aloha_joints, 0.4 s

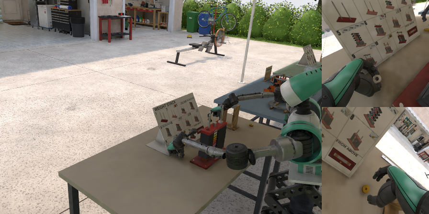R joints 105 70 -100 106 58 -61 59, 581 -334 70, 0 0 -100, 97 -24 0, 50, tips 15 14 124, 24 79 125, 6 80 126, -10 40 66, -22 39 60. L joints 88 37 -86 62 114 -49 -13, 655 125 23, -22 -34 -91, -84 54 0, 20, tips 15 -30 124, 24 -65 125, 7 -65 125, -10 -41 62, -21 -40 56. Torso joints 187. Base. Camera 176 1552 907, 37 -85 -37, -91 -42 5
[1.538, 0.643, -1.493, 1.083, 1.992, -0.858, -0.230, 0.21, 0.015, -0.030, 0.124, 0.024, -0.065, 0.125, 0.007, -0.065, 0.125, -0.010, -0.041, 0.062, -0.021, -0.040, 0.056, 1.839, 1.229, -1.752, 1.845, 1.010, -1.065, 1.036, 0.52, 0.015, 0.014, 0.124, 0.024, 0.079, 0.125, 0.006, 0.080, 0.126, -0.010, 0.040, 0.066, -0.022, 0.039, 0.060, 0.187, 0.000, 0.000, 0.000]

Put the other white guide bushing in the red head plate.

[1.575, 0.655, -1.525, 1.106, 2.011, -0.857, -0.213, 0.06, 0.016, -0.039, 0.122, 0.023, -0.059, 0.123, 0.007, -0.061, 0.123, -0.010, -0.041, 0.059, -0.021, -0.040, 0.054, 1.841, 1.230, -1.751, 1.847, 1.011, -1.067, 1.036, 0.52, 0.015, 0.014, 0.124, 0.024, 0.079, 0.125, 0.007, 0.080, 0.125, -0.010, 0.041, 0.067, -0.021, 0.040, 0.059, 0.187, 0.000, 0.000, 0.000]
